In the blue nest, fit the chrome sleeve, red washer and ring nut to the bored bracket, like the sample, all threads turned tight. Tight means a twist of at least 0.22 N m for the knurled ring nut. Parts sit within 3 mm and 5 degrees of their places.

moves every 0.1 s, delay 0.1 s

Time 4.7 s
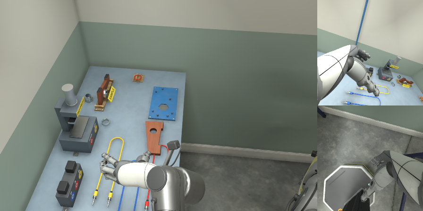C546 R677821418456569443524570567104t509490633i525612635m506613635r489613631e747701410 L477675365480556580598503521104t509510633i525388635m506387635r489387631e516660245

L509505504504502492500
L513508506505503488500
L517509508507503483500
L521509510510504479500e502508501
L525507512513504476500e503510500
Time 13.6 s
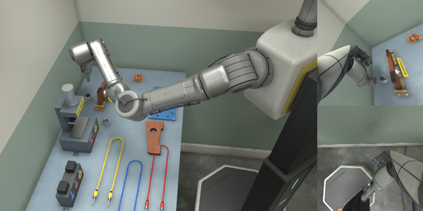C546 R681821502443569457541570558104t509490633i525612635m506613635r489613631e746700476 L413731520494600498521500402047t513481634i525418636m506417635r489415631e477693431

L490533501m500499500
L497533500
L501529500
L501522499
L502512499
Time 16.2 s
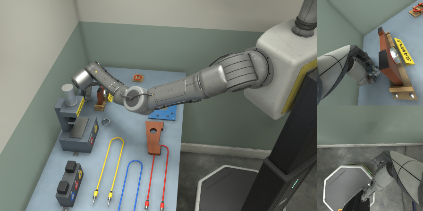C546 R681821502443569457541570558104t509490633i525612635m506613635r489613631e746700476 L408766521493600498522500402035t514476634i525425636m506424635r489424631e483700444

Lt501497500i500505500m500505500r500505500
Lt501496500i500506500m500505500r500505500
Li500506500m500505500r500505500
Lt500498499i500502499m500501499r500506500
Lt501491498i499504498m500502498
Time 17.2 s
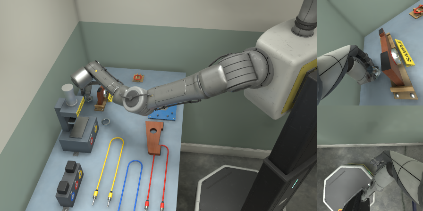C546 R681821502443569457541570558104t509490633i525612635m506613635r489613631e746700476 L408763521493600498522500402025t515471634i525431636m507429636r489435631e482700444

L502452499t501485496
L505446499t501485496
L510445499500501499500t501484496i498510497
L524452497500504499500t501484496
L538462496500506499500t501484496
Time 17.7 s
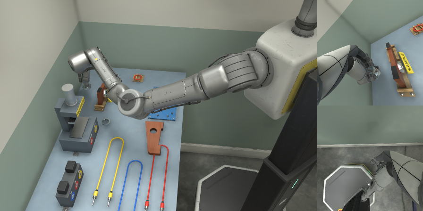C546 R681821502443569457541570558104t509490633i525612635m506613635r489613631e746700476 L410742521493600499521500402024t515471634i525432636m507429636r489436631e479696435

L549472494500508499500t501484496
L553476494500508499500t501484496
L556482494500510499500t501484496
L557487494500511499500t501484496
L558494494500513499500t501484496
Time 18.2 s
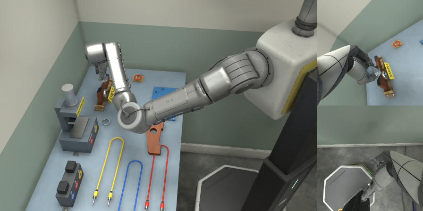C546 R681821502443569457541570558104t509490633i525612635m506613635r489613631e746700476 L436726518492600500506500400024t515471634i525431636m507430636r489436631e479698420

L558501494499514499500t501484496
L558506494500515498500t501484496
L558510494500516498500t501484496
L557514494500516499500t501484496
L556517494499517499500t501484496e512514491
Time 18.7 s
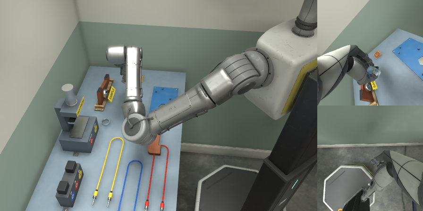C546 R681821502443569457541570558104t509490633i525612635m506613635r489613631e746700476 L465728515492600502481500402024t515471634i525431636m507430636r489436631e483703410

L555519495500517499500t501484496
L555521495500518499500t501484496
L553524495500517499500t501484496
L549528495500516499500t501484496
L536535496500511499500t501484496
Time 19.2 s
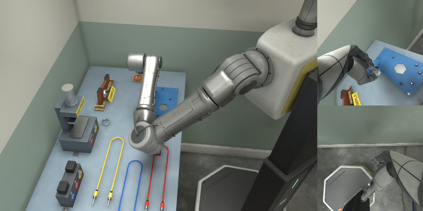C546 R681821502443569457541570558104t509490633i525612635m506613635r489613631e746700476 L492739512493600503454500411024t515471634i525431636m507430636r489436631e489709406

L522540497500507499500t501484496
L510535498t501484496
L503525499t501484496
L501512499t501484496
Lt501484496
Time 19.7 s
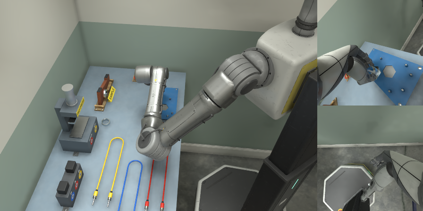C546 R681821502443569457541570558104t509490633i525612635m506613635r489613631e746700476 L500756512494600504446500416024t515471634i525431636m507430636r489436631e496716405

Lt501484496
Lt501484496
L501499498t501484496e502503500
L506502494t501484496
L512505488501500500500t501484496
L517508483502500500500t501484496i499509497
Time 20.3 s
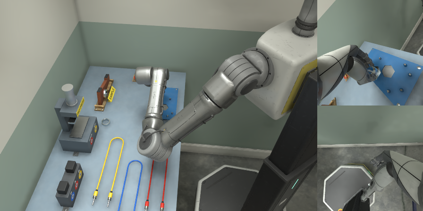C546 R681821502443569457541570558104t509490633i525612635m506613635r489613631e746700476 L501756511494600504446500416024t515471634i525431636m507430636r489436631e497717404

L518511481503500500500t501484496
L513512487t501484496
L506512494t501484495
L501509499t501484495
L500506500t501484496
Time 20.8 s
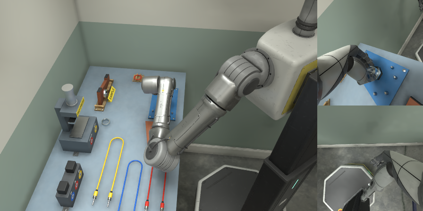C546 R681821502442569457541570558104t509490633i525612635m506613635r489613631e746700476 L507762504494600507446503416024t515471634i525431635m507430636r489436631e503720395

L499503500500499500500t501484496
L499501500500497500500t500485496
L499500499500499500500t501484496
L500500498500502500500t501484496
L501500498500504500500t501484496
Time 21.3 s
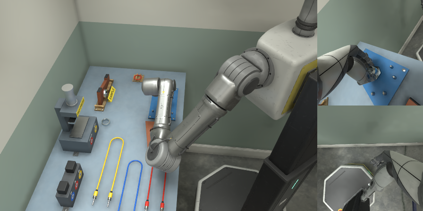C546 R681821502442569457541570558104t509490633i525612635m506613635r489613631e746700476 L507764504494600507448503415024t515471634i525431635m507430636r489436631e504721395

L502500498500504500500t501484496
L502500499500501500500t500485496
L501500501500498500500t500485496
L500500501500496500500t500484496
Lt500484496
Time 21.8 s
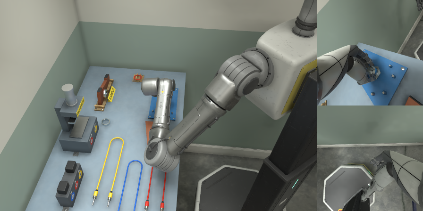C546 R681821502443569457541570558104t509490633i525612635m506613635r489613631e746700476 L507764504494600507445502416024t515471634i525431635m507430636r489436631e503720395

L500500499t500484496
L500500499500501500500t500484496
L500500499500502500500t500484496
Lt500484496
Lt500484496
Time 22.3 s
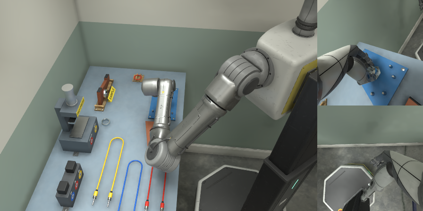C546 R681821502443569457541570558104t509490633i525612635m506613635r489613631e746700476 L507765504494600507446502416024t515471634i525431635m507430636r489436631e503720395

Lt500484496
L500500499t500488497i499507498m499505498
L500499499t500496499i500502499m500502499
Lt500501500i500499500m500499500
Lr500499500
Lt500501500i500499500m500499500r500498500
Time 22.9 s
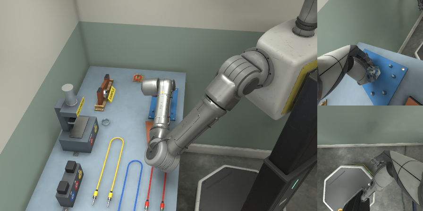C546 R681821502443569457541570558104t509490633i525612635m506613635r489613631e746700476 L507764504494600507446502416026t515472634i525430635m507429636r489436631e503720395

L501497499i500499500m500499500
L501495499t500503500i500497500m500497500r500496500
L500492500t499506500i500492500m500493500r500491500
L500489499t499509500i500489500m500491500r500490500e499499501
L499482495500503500500t498510500i500488500m500489500r500485500
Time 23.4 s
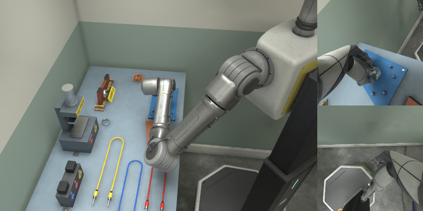C546 R681821502443569457541570558104t509490633i525612635m506613635r489613631e746700476 L507763504494600507446502416034t514475634i525426635m507425636r489431631e503720395

L498477490499507499500t498511500i500489500m500489500r500488500
L494479484498512498500t498511500i500489500m500489500r500486500
L492485478497516498500t498510500i500489500m500490500r500486500
L492490475497518497500t499506500
L492492474497519497500
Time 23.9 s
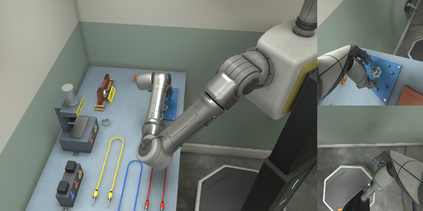C546 R681821502442569457541570558104t509490633i525612635m506613635r489613631e746700476 L505754498497600505434502425067t512491634i525408636m507408636r489410632e495711393

L492494474497519497500
L492495474496519498500
L492496474496519498500
L493496475496519498500
L493497475496519498500
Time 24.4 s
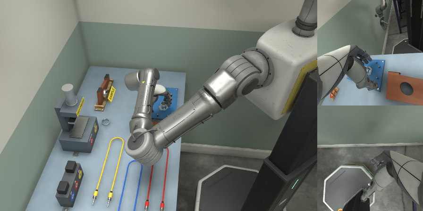C546 R681821502443569457541570558104t509490633i525612635m506613635r489613631e746700476 L502751485501600500413501451074t511494634i525404636m507405636r489404631e487699390

L493498474495519499500
L492500474495519499500
L493501475495519499500
L493501475495519500500
L493501474495519500500
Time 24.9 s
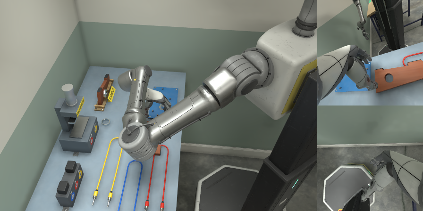C546 R681821502443569457541570558104t509490633i525612635m506613635r489613631e746700476 L498751472502600493402501482074t511494634i525404636m507405636r489404631e483692390

L494502476496518500500
L495502478496516500500
L496501483497512501500
L497500489498508501500
L499500494499505500500
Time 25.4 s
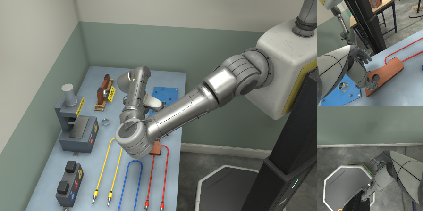C546 R681821502443569457541570558104t509490633i525612635m506613635r489613631e746700476 L494752461499599486401500511074t511494634i525404636m507405636r489404631e481688390

L501500497499502500500
L501499499
hold
hold
hold
L501512498
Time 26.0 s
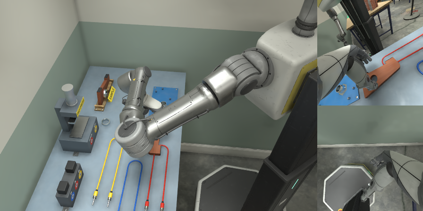C546 R681821502443569457541570558104t509490633i525612635m506613635r489613631e746700476 L494752459498599485401500515074t511494634i525404636m507405636r489404631e481688391

L501524496e508516499
L501533495
L500533495
L500527496
L501519497
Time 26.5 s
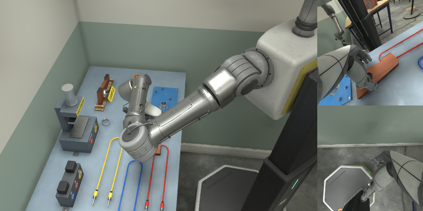C546 R681821502443569457541570558104t509490633i525612635m506613635r489613631e746700476 L494763457498599485401501515074t511494634i525404636m507405636r489404631e484694391

L501510498
hold
hold
hold
L500500499500499501500t501496500i500503500m500503500r500503500
Lt501495500i500505500m500505500r500505500
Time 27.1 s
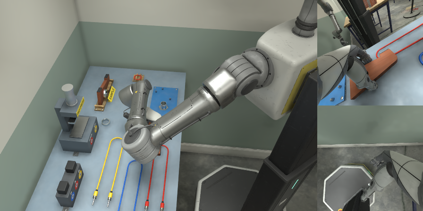C546 R681821502443569457541570558104t509490633i525612635m506613635r489613631e746700476 L494769457498599485401500515074t511494634i525404636m507405636r489404631e485697391

Lt501495500
Lt501496500i500505500m500505500r500505500
L501500500t501496500i500505500m500506500r500505500
Lt501496500i500505500r500505500
Lt500496500i499502500m500502499r500505500
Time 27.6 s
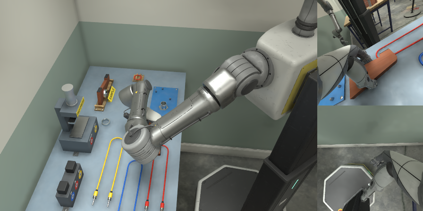C546 R681821502443569457541570558104t509490633i525612635m506613635r489613631e746700476 L494769457497599485401500514062t512489634i525411636m507411636r489411631e486697390

Lt501484499i499507500m500504499r500502500
Lt502473496i499513498m499506498r500503499
Lt502469495i499515498m499508498r500504499
Lt502469494i499516497m500510498
Lt502469494i499517498
L501498499t502470494
L500496499t502470494i499516498
L500488500t502470494
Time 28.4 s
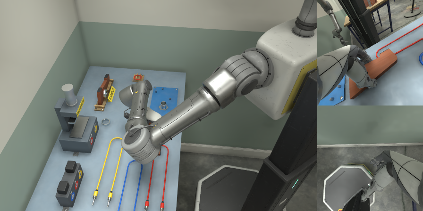C546 R681821502443569457541570558104t509490633i525612635m506613635r489613631e746700476 L494769457497599485401499514058t512487634i525413635m507412635r489412631e486697390

L501478501500499500500t502470494
L502467502500496500500t502470494
L502462505500491500500t502470494
L502469508500486500500t502470494
L503482511500482499500t502470494
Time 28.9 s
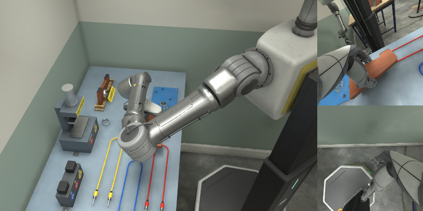C546 R681821502443569457541570558104t509490633i525612635m506613635r489613631e746700476 L494755458498599485400499506058t512487634i525413635m507412635r489412631e483691388

L503492512501480499500t502470494
L503495512501480500500t501470494
L503497511500480500500t501470494
L503497512500480500500t501470494
L503497512501480500500t501470494
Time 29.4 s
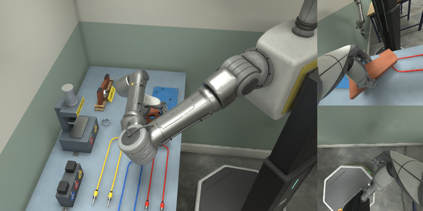C546 R681821502443569457541570558104t509490633i525612635m506613635r489613631e746700476 L496752464504599485404499471058t512487634i525413635m507412635r489412631e484689385

L503497511501480500500t501470494
L503497511501480500500t501470494
L503497512500480500500t501470494
L503497512500480500500t501470494
L503497512501480500500t501470494
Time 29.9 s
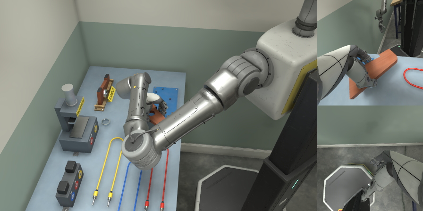C546 R681821502443569457541570558104t509490633i525612635m506613635r489613631e746700476 L497751471509599487421499439058t512487634i525413635m507412635r489412631e487690381

L503497511501480500500t501470494e511508490
L504498511501480500500t501470494
L504498511501480501500t501470494
L503498511500481501500t501470494
L503498511500481500500t501470494
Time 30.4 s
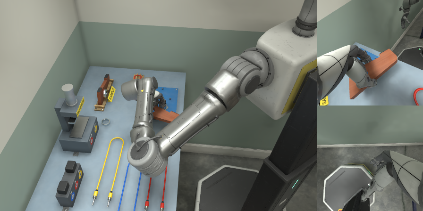C546 R681821502443569457541570558104t509490633i525612635m506613635r489613631e746700476 L498750476512599492444500417058t512487634i525413635m507412635r489412631e492694376

L504498512501480500500t501470494
L504499512501480500500t501470494
L504499512500480500500t501470494
L503500511500480501500t501470494e518524501
L503500511500480501500t501470494e521527503
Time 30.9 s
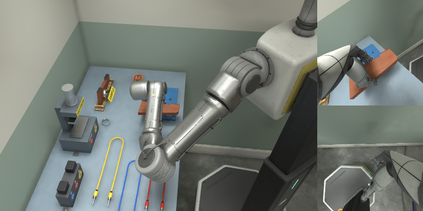C546 R681821502443569457541570558104t509490633i525612635m506613635r489613631e746700476 L500749483515599497480500402058t512487634i525413635m507412635r489412631e497701375

L504500511501480500500t501470494
L504500512501480500500t501470494
L504501512500480501500t500470494
L503501512500480501500t500470494m499510499
L503500512500480500500t500470494
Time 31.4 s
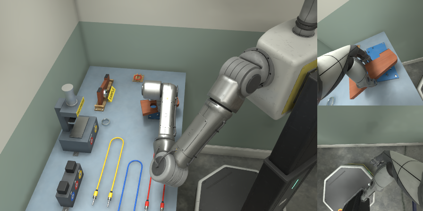C546 R681821502443569457541570558104t509490633i525612635m506613635r489613631e746700476 L502750490514599502516500401058t512487634i525413635m507412635r489412631e509715378

L504501512500481500500t500470494
L504501512500481501500t500470494
L504502511500480501500t500470494
L503502511500480500500t500470494
L504503512500480500500t500470494
